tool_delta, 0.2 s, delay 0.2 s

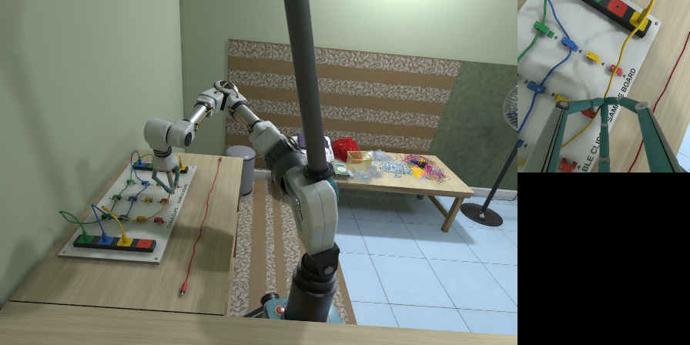R -282 685 1018, 0 95 30, 100 1 -4, 0, tips 0 -6 201, 6 4 201, -4 4 201. Base. Camera 732, 4 49 87, 100 -8 0

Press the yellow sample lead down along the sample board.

R516420502498476512505t500513496i485491494m513490494 B500500500
